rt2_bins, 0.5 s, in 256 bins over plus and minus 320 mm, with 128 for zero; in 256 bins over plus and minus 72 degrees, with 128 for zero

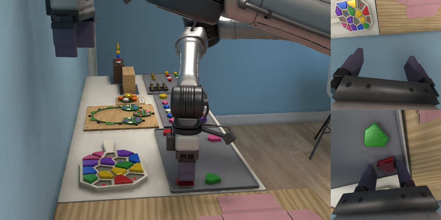R 415 -42 886, 0 0 -100, -11 99 0, 47. L 614 120 1211, 0 0 -100, 0 100 0, 94. Base. Camera 333 907 1345, 13 -94 -31, -99 -14 0

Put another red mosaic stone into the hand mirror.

0 128 127 123 128 128 128 165 128 128 128 128 128 128 0 128 128 128
